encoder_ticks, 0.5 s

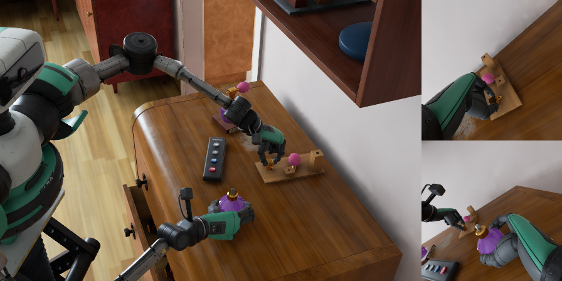R joints 40 11 -59 90 17 -28 94, 510 202 42, 2 92 -39, 100 -1 2, 65, tips 15 7 124, 24 86 125, 7 88 125, -10 43 56, -22 42 51. L joints 100 65 -107 90 57 -57 67, 588 407 36, 0 0 -100, -88 -48 0, 5, tips 15 -32 124, 16 -60 125, 6 -44 68, -10 -40 61, -21 -40 55. Torso joints 265. Base. Camera 649 -733 1020, -16 76 -63, 98 21 0
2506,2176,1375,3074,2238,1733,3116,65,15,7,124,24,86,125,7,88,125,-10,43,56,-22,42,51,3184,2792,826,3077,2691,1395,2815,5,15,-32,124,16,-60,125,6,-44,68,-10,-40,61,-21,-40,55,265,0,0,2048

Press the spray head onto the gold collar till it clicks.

2505,2176,1375,3075,2236,1734,3116,50,17,41,119,21,69,123,7,72,122,-10,43,56,-22,42,51,3223,2821,860,3121,2734,1360,2730,0,17,-53,117,19,-40,117,6,-44,64,-10,-41,57,-21,-40,52,265,0,0,2048
